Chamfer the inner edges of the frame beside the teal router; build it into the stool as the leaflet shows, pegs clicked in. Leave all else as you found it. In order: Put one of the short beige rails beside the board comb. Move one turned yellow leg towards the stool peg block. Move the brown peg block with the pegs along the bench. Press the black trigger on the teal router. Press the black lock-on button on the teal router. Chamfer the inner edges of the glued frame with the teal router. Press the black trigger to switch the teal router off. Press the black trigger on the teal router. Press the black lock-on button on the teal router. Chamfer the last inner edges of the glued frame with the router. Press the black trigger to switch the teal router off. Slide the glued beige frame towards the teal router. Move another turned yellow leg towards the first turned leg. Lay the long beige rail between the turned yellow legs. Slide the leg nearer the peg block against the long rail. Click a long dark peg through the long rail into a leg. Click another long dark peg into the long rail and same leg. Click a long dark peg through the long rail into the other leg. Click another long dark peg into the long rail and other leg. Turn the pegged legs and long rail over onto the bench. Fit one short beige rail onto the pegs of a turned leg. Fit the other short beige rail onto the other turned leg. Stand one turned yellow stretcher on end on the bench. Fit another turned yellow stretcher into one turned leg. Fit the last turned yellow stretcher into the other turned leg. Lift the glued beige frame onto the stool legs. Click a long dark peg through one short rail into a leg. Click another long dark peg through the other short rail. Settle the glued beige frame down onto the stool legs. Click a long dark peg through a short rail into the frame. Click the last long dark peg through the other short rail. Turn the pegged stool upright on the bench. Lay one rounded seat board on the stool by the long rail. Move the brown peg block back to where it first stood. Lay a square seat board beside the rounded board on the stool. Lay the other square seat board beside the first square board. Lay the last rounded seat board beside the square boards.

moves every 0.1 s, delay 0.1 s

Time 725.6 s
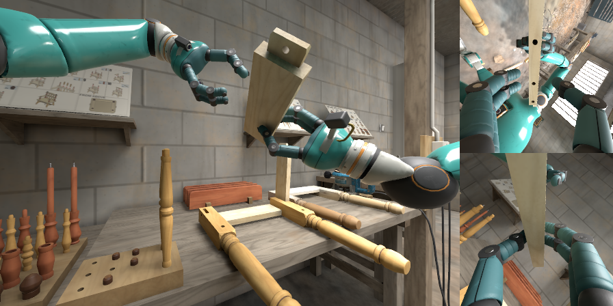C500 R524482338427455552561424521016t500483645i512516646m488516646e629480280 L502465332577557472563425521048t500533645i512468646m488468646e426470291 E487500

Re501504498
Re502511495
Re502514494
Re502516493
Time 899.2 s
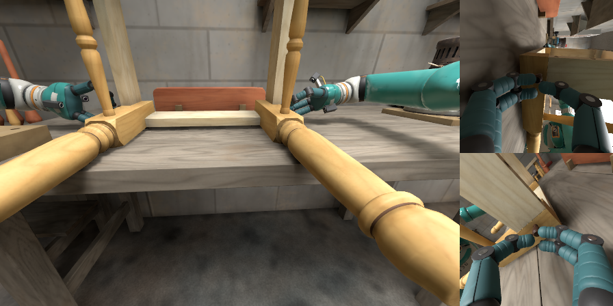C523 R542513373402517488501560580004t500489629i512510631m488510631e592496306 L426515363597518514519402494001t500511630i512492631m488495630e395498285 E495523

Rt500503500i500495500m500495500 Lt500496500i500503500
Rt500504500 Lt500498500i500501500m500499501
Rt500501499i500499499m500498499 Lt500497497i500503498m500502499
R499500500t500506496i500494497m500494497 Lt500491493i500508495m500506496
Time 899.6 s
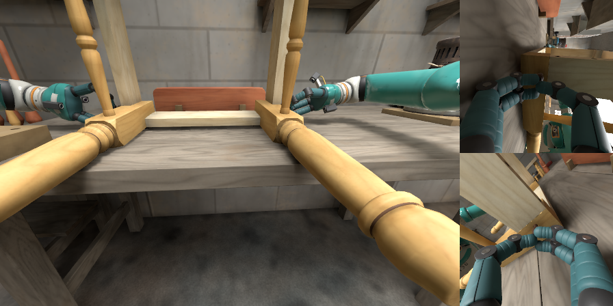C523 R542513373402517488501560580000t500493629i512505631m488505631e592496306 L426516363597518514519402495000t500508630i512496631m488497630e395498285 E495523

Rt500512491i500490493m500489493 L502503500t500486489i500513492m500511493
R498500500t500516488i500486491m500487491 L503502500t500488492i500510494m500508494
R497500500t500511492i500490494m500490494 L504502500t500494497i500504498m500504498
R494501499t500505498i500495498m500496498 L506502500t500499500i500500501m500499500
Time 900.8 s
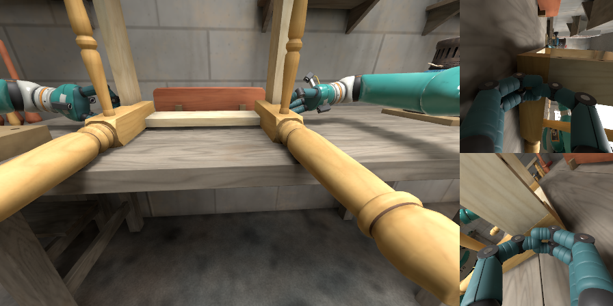C523 R537513372402517488501560580000t500498624i512501627m488501627e592499304 L431516363597517515518402495000t500503624i512500626m488500627e395501283 E495523

R494501501 Lt500489495m500509495
hold
Rt500511494
hold
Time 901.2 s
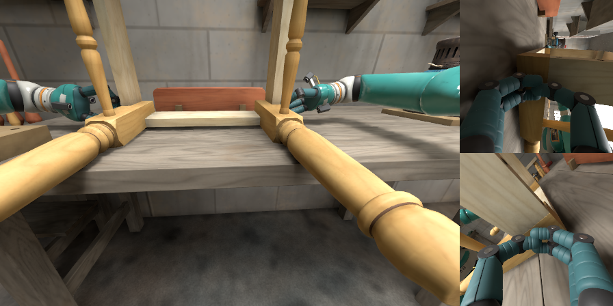C523 R537513372402517488501560580000t500498624i512500627m488501627e592499305 L431516363597517515518402495000t500502624i512500627m488500627e395501283 E495523

R491501500 L509502501
R487501500m500490494 L512502501
R485501500 L515502502
R485502500 L515502502
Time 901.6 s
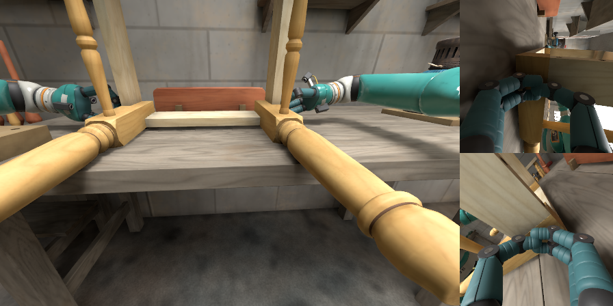C523 R536513372402517488501560580000t500499624i512500627m488500627e592499304 L433516363597517515518402495000t500502624i512500626m488500627e395502283 E495523

R485502500
Rt500510495i500491495m500491495 L510503502
Rt500509495
Ri500492495m500492495
Ri500492496m500492496
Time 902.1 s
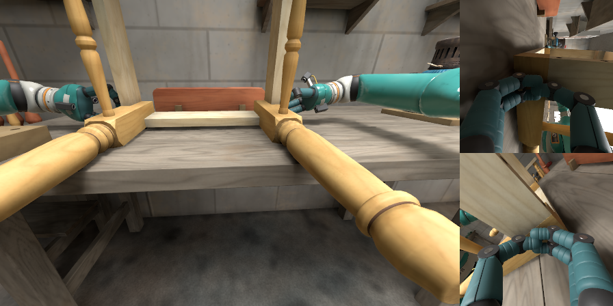C523 R535513372402517489501560580000t500499623i512500627m488500627e592499304 L433516363597517515518402495000t500502624i512500626m488500627e395502282 E495523

R485502500t500508495i500493496m500493496 L512503502
L514503502
Ri500494497m500494497
Rt500508496
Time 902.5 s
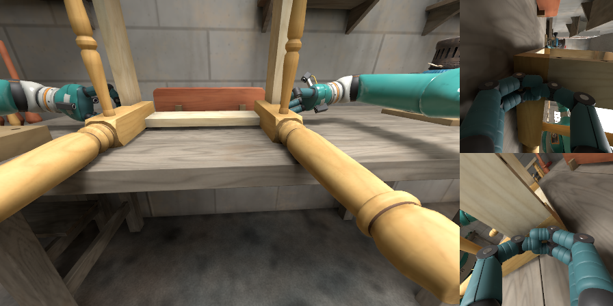C523 R535513372402518489502560580000t500498622i512500625m488500625e592500304 L434516363597517516518402495000t500502624i512500626m488500627e395503282 E495523

Rt500507496i500495497m500495497
Ri500495498m500495498
Ri500496498m500496498 L512503502
R492501501t500501500i500502501m500502501 L507503501t500496499i500504499m500504498
R500501501t500488505i500514505m500514505 L499503501t500508504i500492503m500491502
R512501503500499500500t500478507i500520506m500520506 L488503500t500518507i500483504m500487503
R522500503t500477507i500521506m500521506 L478503499t500517505i500483503m500480503
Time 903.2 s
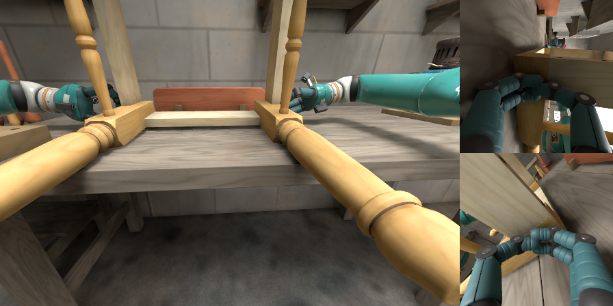C523 R535513372402517488501560580000t500496623i512502625m488502625e592499304 L433516363598516515517402495000t500503625i512498627m488499627e395502283 E495523

R523500503t500486503i500514503m500514503 L475505498i500485503m500479503
R518501502t500496501i500507501m500507501 L479507498i500487502m500481502
R509501502i500502500m500502500 L486509498i500489501m500482502
Rt500502500i500499500m500499500 Lm500483502
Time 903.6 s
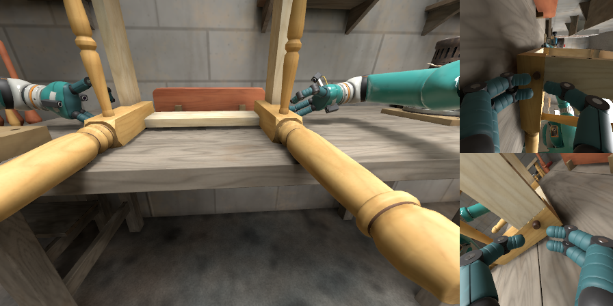C523 R544513373402517488500560580030t500475629i512522631m488522631e591495307 L425514363598517514518402494017t500520630i512483630m488487629e395497286 E495523

R499500501 Lm500484502
Lm500484502
Rt500502501i500499500m500499500 Lm500485501
Ri500499500m500499500 Lm500485501
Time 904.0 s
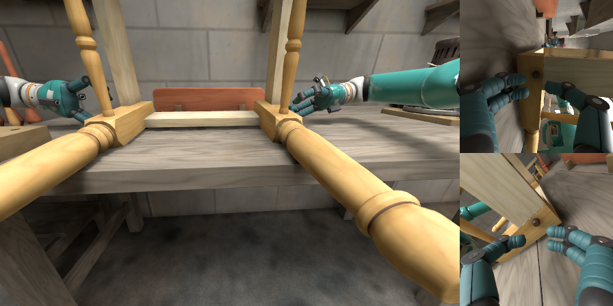C523 R545513373402517488500560580028t500477629i512522631m488522631e591494307 L425513363597517514518402494023t500520630i512478631m488482630e395496286 E495523

Ri500499500m500499500 L495513498
Ri500499500 Li500499501
Rt500501500i500499500m500499500
R498501502i500499500 Li500500501
Li500501500
Rm500499500
R500497501 L494509498i500502499m500485500
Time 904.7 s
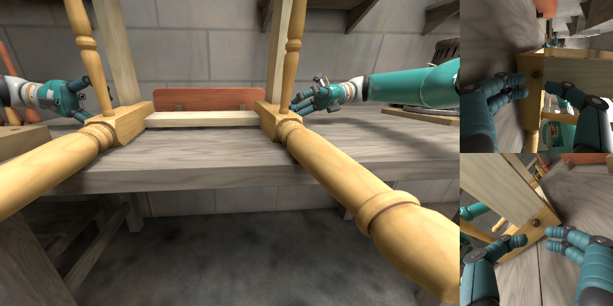C523 R545513373402517488500560580024t500479630i512520631m488520631e591494307 L425513364597518514519402494024t500520630i512477632m488481631e395496286 E495523

R503488501 L492501498i500502499
R505479501 L490489497i500502499
R507472501 L490477497
R509464502499502497500e515484499 L493468498502501500500i500501500m500503500
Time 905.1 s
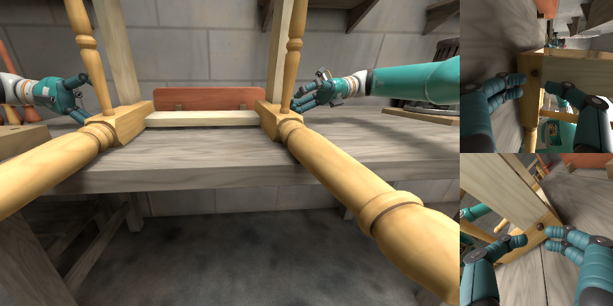C523 R546508373402517488500560580023t500479630i512520631m488519631e593493306 L422511363597518514519402496028t500520630i512479631m488470631e394495285 E495523

R510455505496505492500e519477499 L497469498505503506500m500511500
R510449507493508488500e519471499 L499471498507504511500m500512500
R507444508492511484500 L500474497508504513500m500509500
R503444508492514481500 L501476496509504514500
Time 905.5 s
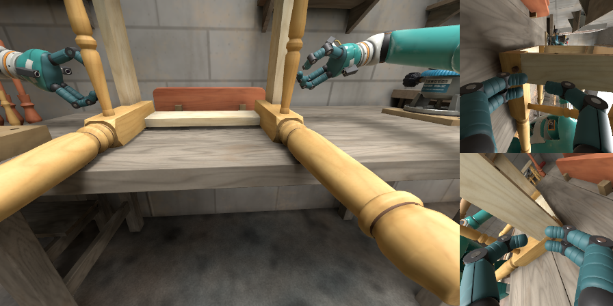C523 R550489375404527492512564576023t500479630i512520631m488519631e600483306 L421498362596526512527404489025t500520630i512480631m488476631e390489285 E495523

R500445508493517480500 L501476495509504514500
R498450509495519480500 L501477495509504514500e490481496
R496454512498521480500 L501478495509504515500
R497459515501522480500 L500479494509503515500
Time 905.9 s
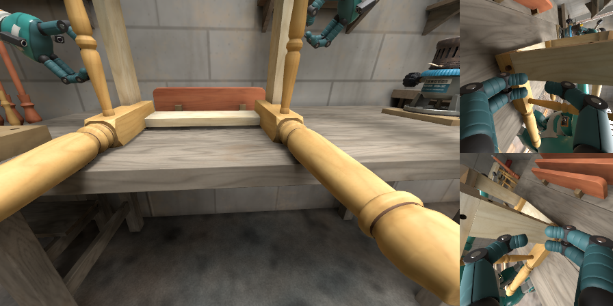C523 R551465379416554509547563561023t500479630i512520631m488519631e604466306 L421488360589544511546415474023t500520630i512480631m488480631e386482283 E495523

R498461517504523481500 L501479493509503514500
R499464517507521484500 L500481494508503513500
R501470514507516487500 L500484495507502511500
R501480510505510491500 L500490497505501507500
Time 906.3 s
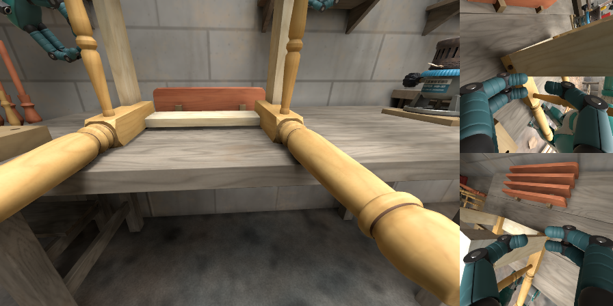C523 R550448386441573536580543542023t500479630i512520631m488519631e600450307 L421479357578561515561431461023t500520630i512480631m488481631e382475282 E495523

R500491505503505496500 L500496499
L500499500
hold
hold
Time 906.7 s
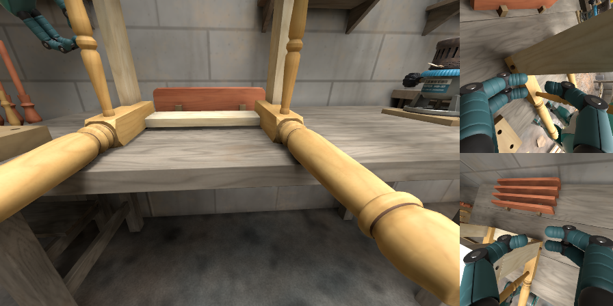C523 R550443389451575544587535536023t500479630i512520631m488519631e598445308 L421476357574565517565437457023t500520630i512480631m488481631e381473281 E495523

hold
R500500500
R501500499
R501500498
hold
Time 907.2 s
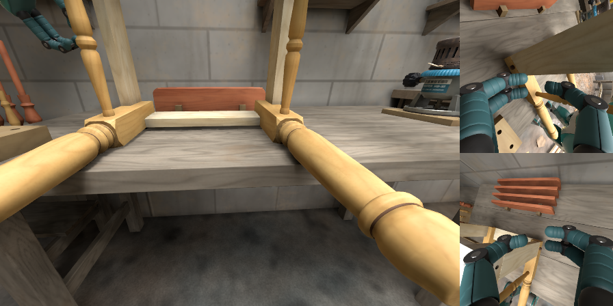C523 R551443389451575544586535536023t500479630i512520631m488519631e598445308 L421476357574565517565437457023t500520630i512480631m488481631e381473281 E495523

R500500500
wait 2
R500496500 L500496500
R500489499e496494501 L500490499e503494501
R500483499501500500500e494489501 L500484499501500500500e505488501
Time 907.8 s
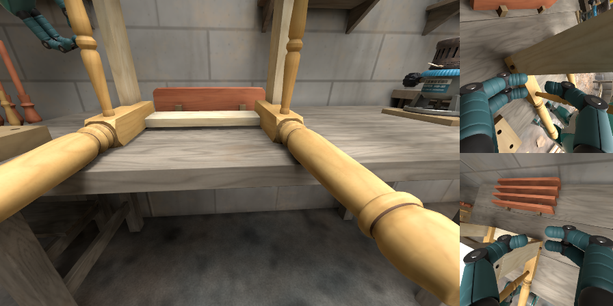C523 R551442388451575544586535536023t500479630i512520631m488519631e598445308 L421476357574565517565437457023t500520630i512480631m488481631e381473281 E495523

R500478499e493484501 L500478499e505481501
R500474499e490480501 L500475500e506478503
R500472500e489478502 L500473500e507477504
R499475500e491478500 L500475500e505478502
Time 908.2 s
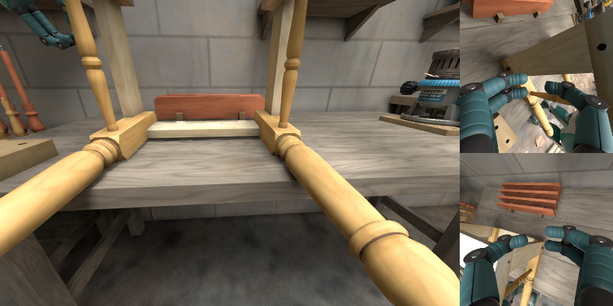C523 R551441388451575545586535537023t500479630i512520631m488519631e595446308 L421474356574565517565437457023t500520630i512480631m488481631e384473281 E495523

R500482500e495482499 L501481500e504481501
R500481500e495482499 L500482500e504481501
R500477500e494479499 L500479500e504479501
R500478500e493480499 L500478500e504479501
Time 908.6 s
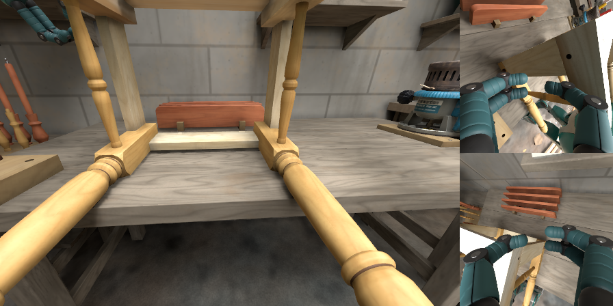C523 R551439387451575545586535537023t500479630i512520631m488519631e591446307 L421473355574565517565437457023t500520630i512480631m488481631e386473282 E495523

R500481500e495482499 L500480500e504480501
R500482500e495482499 L500481500e504480500
R500479500e495479498 L500480500e504478500
R500480500e494479498 L500481500e505479500
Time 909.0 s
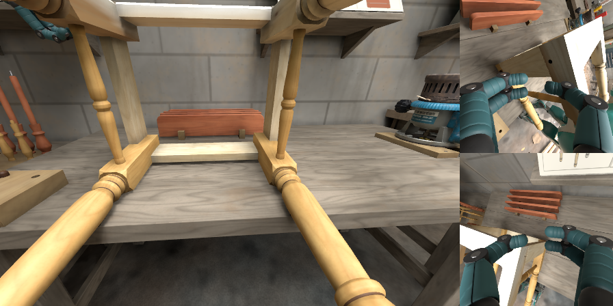C523 R551438386451575545586535537023t500479630i512520631m488519631e589445306 L421472355574565517565437457023t500520630i512480631m488481631e388472281 E495523

R500480501e493479498 L500481500e506479500
R500483501e494481498 L500483501e506479500
R499491501e495488499 L500491501e505484499
R500499502e495496500 L501499501499500500500e504494500
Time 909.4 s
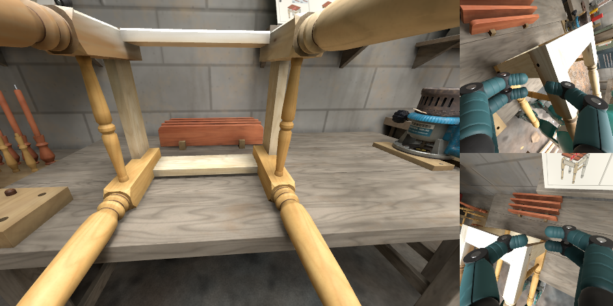C523 R551440385451575545586535537023t500479630i512520631m488519631e586446304 L421474353574565517565437457023t500520630i512480631m488481631e390473280 E495523

R500502501e497501501 Le503500501
R500502500499500500500 L500502500
hold
hold
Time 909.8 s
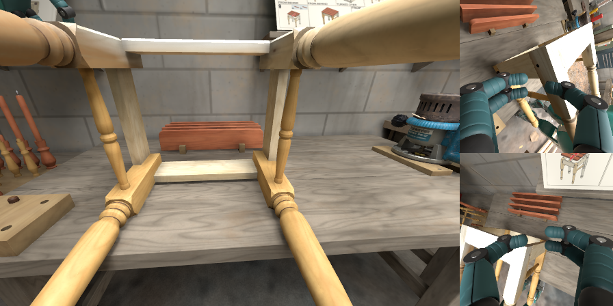C523 R551444385451575544586535536023t500479630i512520631m488519631e585449304 L421477353574565517565437457023t500520630i512480631m488481631e392475279 E495523

hold
B498503501
B494509502
B490516503
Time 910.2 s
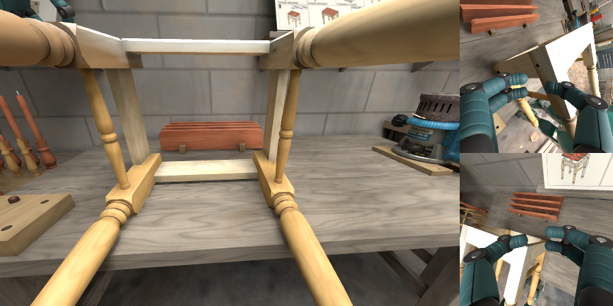C523 R551443385451575544586535536023t500479630i512520631m488519631e584449304 L421477353574565517565437457023t500520630i512480631m488481631e391475279 E495523

B485523504
L498499499 B481528505
R499499499 B480531506
B480531506
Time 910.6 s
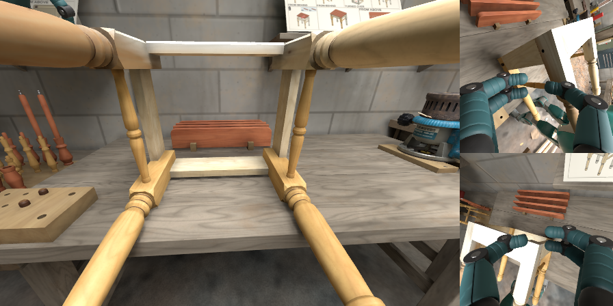C523 R551443385451575544586535536023t500479630i512520631m488519631e585448304 L421477353574565517565437457023t500520630i512480631m488481631e392474279 E495523

B481529506
B483525505
B487520504
B491514502
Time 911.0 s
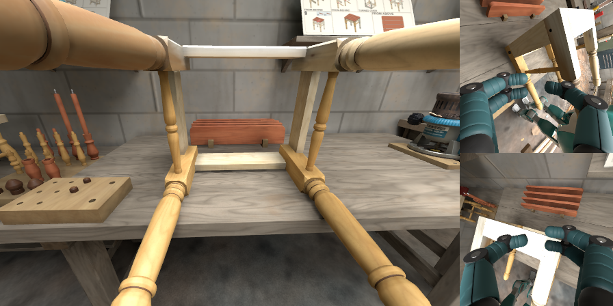C523 R551443385451575544586535536023t500479630i512520631m488519631e585449304 L421477353574565517565437457023t500520630i512480631m488481631e392475279 E495523

hold
B499504501
B500509502
B499517504
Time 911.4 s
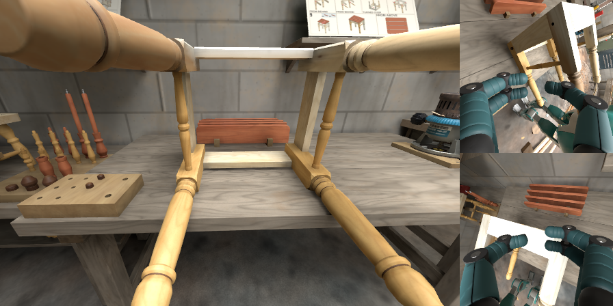C523 R551443385451575544586535536023t500479630i512520631m488519631e584449304 L421477353574565517565437457023t500520630i512480631m488481631e391475279 E495523

B498524505
B498529506
B498531506
B498531506
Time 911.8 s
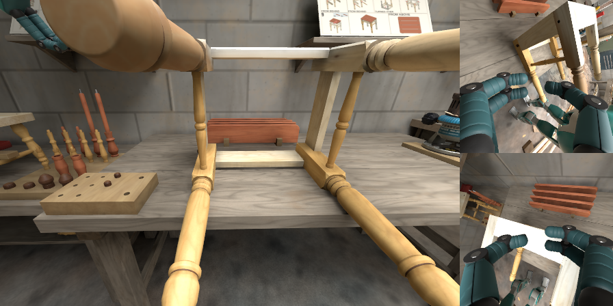C523 R551443385451575544586535537023t500479630i512520631m488519631e585449304 L421477353574565517565437457023t500520630i512480631m488481631e392474279 E495523

B498529506
B499525505
B499518504
B499511502
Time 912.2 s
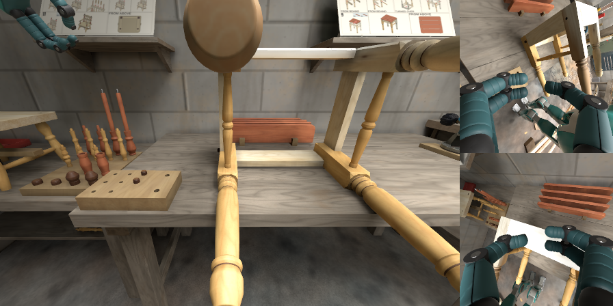C523 R551443385451575544586535536023t500479630i512520631m488519631e585449304 L421477353574565517565437457023t500520630i512480631m488481631e392475280 E495523

B500505501
B503505501
B508512503
B512520504
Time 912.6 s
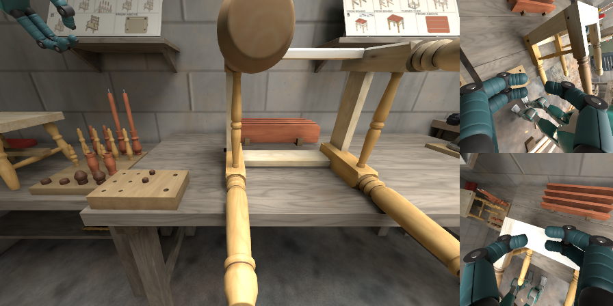C523 R551443385451575544586535536023t500479630i512520631m488519631e584449304 L421476353574565517565437457023t500520630i512480631m488481631e391475280 E495523

B516526505
B518530506
B518532507
B517530507
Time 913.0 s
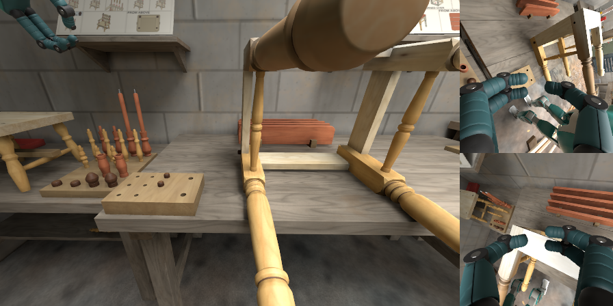C523 R551443385451575544586535537023t500479630i512520631m488519631e585449304 L421477353574565517565437457023t500520630i512480631m488481631e392474279 E495523

B514525505
B511519504
B507512503
hold
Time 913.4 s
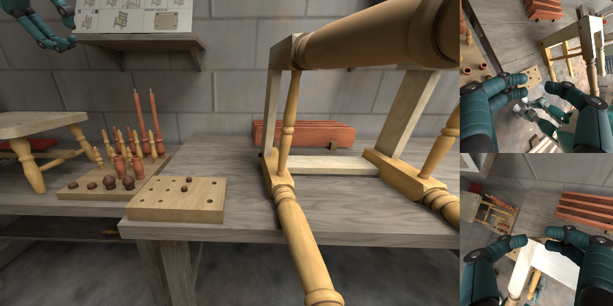C523 R551443385451575544586535536023t500479630i512520631m488519631e585448304 L421477353574565517565437457023t500520630i512480631m488481631e392474279 E495523

hold
hold
hold
hold
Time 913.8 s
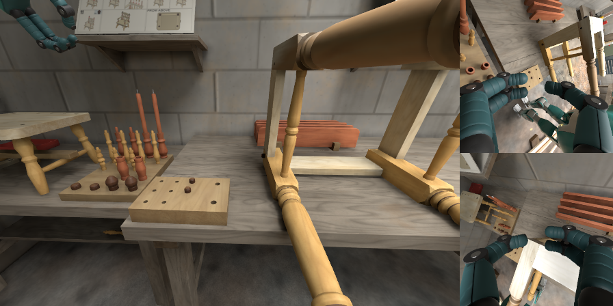C523 R551443385451575544586535536023t500479630i512520631m488519631e584448304 L421477353574565517565437457023t500520630i512480631m488481631e391474279 E495523

hold
hold
L500499502501500500500
L497498511507498502500
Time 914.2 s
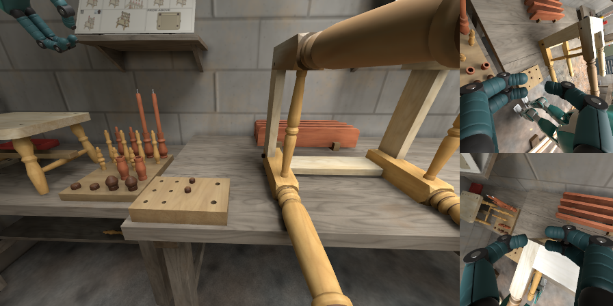C523 R551443385451575544586535536023t500479630i512520631m488519631e585449304 L421477353574565517565437457023t500520630i512480631m488481631e392474279 E495523

R498501500 L494497520513497503500
R489508499497501498500 L495497516513499504500
R478517498494502495500 L498498508509502505500
R466526496491502492500 L498499503504502504500
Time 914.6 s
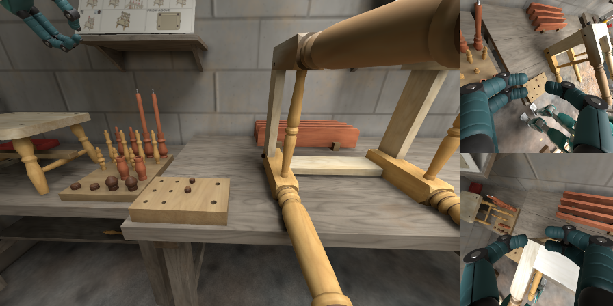C523 R549445385452577543587535535023t500479630i512520631m488519631e584449304 L419476359571565528568446450023t500520630i512480631m488481631e392474280 E495523

R459532494488503491500
R456535492488504490500
R458537490489504489500
R459538488491504488500
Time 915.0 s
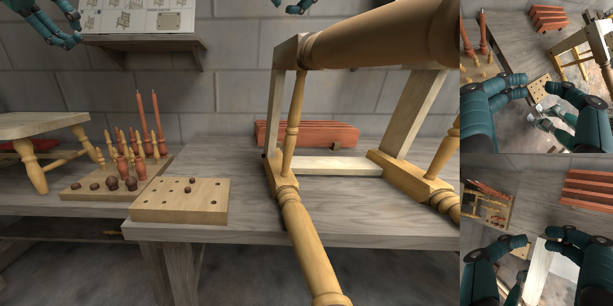C523 R532459382465588531592528526023t500479630i512520631m488519631e572451307 L419475360569566529569451447023t500520630i512480631m488481631e392473280 E495523

R461538487492505488500
R462540484492506488500
R463541482493506487500
R466542481495506488500
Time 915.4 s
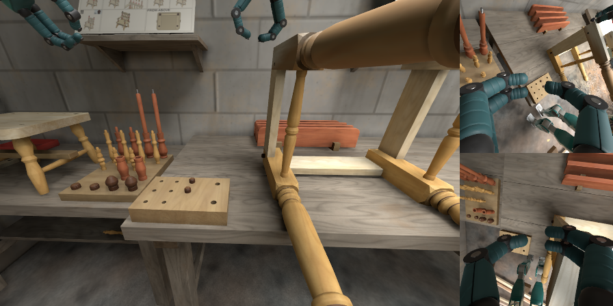C523 R515477376483597520598513516023t500479630i512520631m488519631e557457309 L419475360569566529569451447023t500520630i512480631m488481631e392473280 E495523

R468543479496506489500
R470544477496506489500e474518497
R472544476496506489500
R475545475497506491500
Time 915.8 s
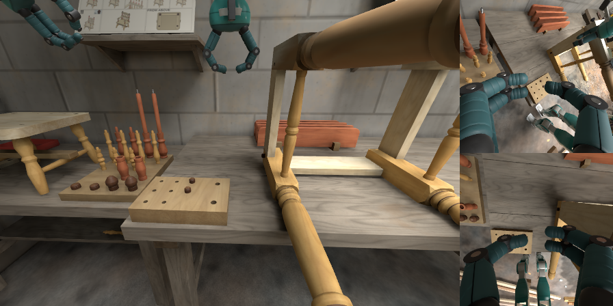C523 R501496366503599512600496507023t500479630i512520631m488519631e545465307 L419475360569566529569451447023t500520630i512480631m488481631e392473280 E495523

R477546474498506493500
R479546472498506495500
R481549471496507496500
R482551470495508498500
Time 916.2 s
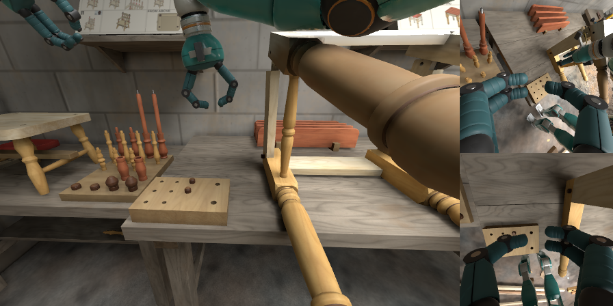C523 R490515355515598508599485498023t500479630i512520631m488519631e537477305 L419475360569566529569451447023t500520630i512480631m488481631e392473280 E495523

R501503503499500500500 L501502504
hold
hold
hold
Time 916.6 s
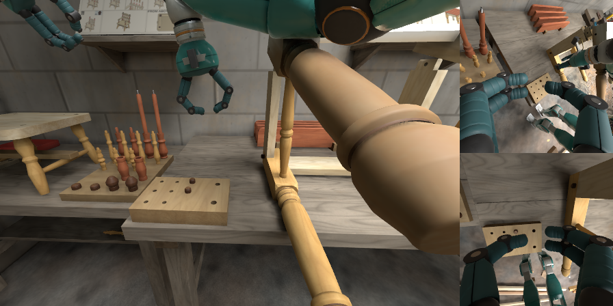C523 R489516354516598508599484497023t500479630i512520631m488519631e536477304 L419476360569566529569451447023t500520630i512480631m488481631e392473280 E495523

hold
R501499501500500500500
R501496499
R502495498
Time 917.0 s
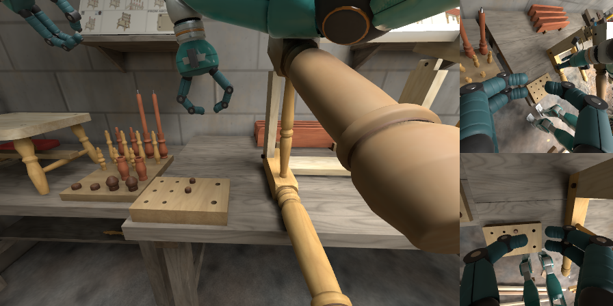C523 R489516353516598508599484497023t500479630i512520631m488519631e536477304 L419475360569566529569451447023t500520630i512480631m488481631e392473280 E495523

R503496498
hold
hold
hold
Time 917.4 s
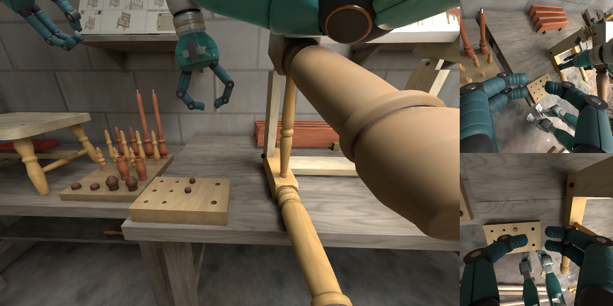C523 R489513352516598508599484497023t500479630i512520631m488519631e537477304 L419475360569566529569451447023t500520630i512480631m488481631e392473280 E495523

hold
R500501501500500500500
Re505492503
Re509484505
R502500501e510481505
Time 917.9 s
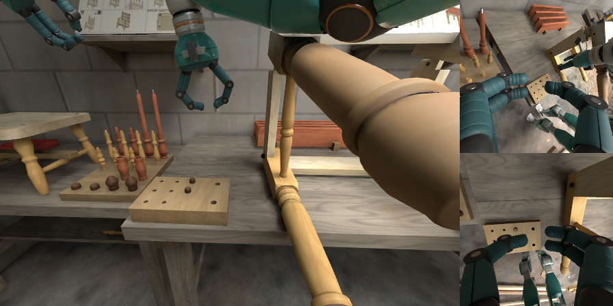C523 R489514352516598508599484497023t500479630i512520631m488519631e538476305 L419475360569566529569451447023t500520630i512480631m488481631e392473280 E495523

Re508481504
Re507481503
Re505480503
R501501500e503479503
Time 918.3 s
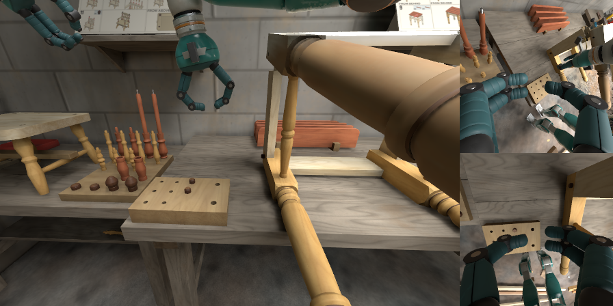C523 R489514352516598508599484497023t500479630i512520631m488519631e541467306 L419475360569566529569451447023t500520630i512480631m488481631e392473280 E495523

Re503479501
R501500501e501477500
Re500479499
R501500500e498480499
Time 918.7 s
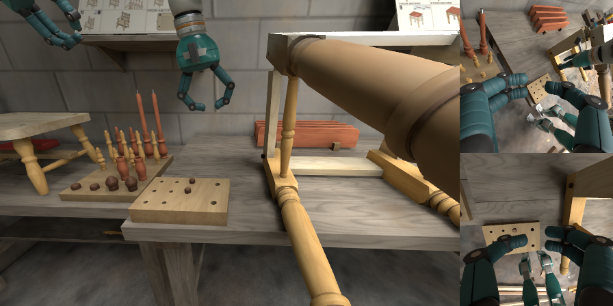C523 R489514352516598508599484497023t500479630i512520631m488519631e543458307 L419475360569566529569451447023t500520630i512480631m488481631e392473280 E495523

Re498478497
R501500500499500500500e495480496
Re492480495
R501501500e493480494
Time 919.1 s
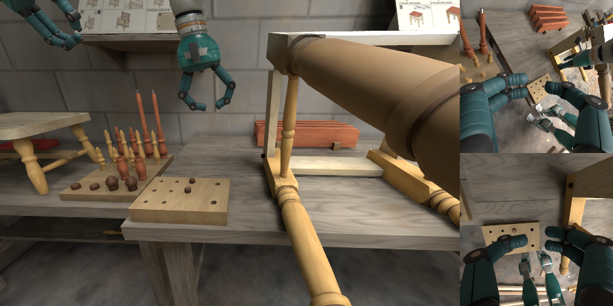C523 R489513352516598508599484497023t500479630i512520631m488519631e541448305 L419475360569566529569451447023t500520630i512480631m488481631e392473280 E495523

R501500500e493485496
Re496493498
R500500500
hold
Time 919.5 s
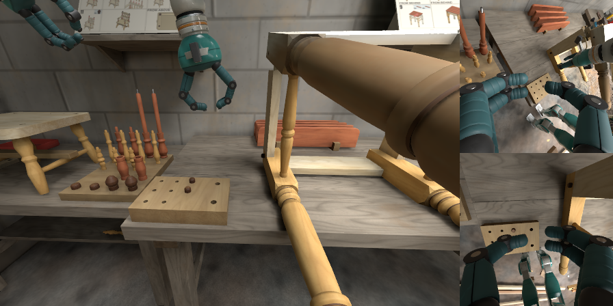C523 R490513352516598508599484497023t500479630i512520631m488519631e539442304 L419475360569566529569451447023t500520630i512480631m488481631e392473280 E495523

hold
hold
R499497500e502502500 L500497500
R499488500501500500500e505505502 L500488499501500500500e504490500
